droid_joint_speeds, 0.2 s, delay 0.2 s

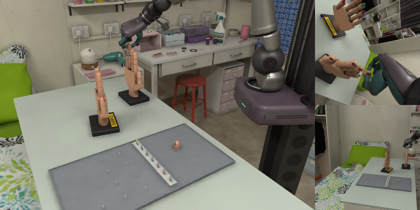R joints 13 17 -11 98 39 26 -92, 593 -181 235, 24 -43 -87, 87 49 -1, 6, tips 18 32 107, 18 60 108, 7 45 63, -10 43 56, -22 42 51. Torso joints 617. Base. Camera 503 921 528, -3 -89 -46, -100 3 0

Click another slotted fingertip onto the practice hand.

[0.00, 0.00, 0.00, 0.00, 0.00, 0.00, 0.00, 1.00, 0.000, 0.000, 0.000, 0.000, 0.000, 0.000, 0.000, 0.000, 0.005, 0.000, -0.005, 0.003, -0.002, 0.000, 0.005, 0.000, 0.000, 0.000, 0.00]
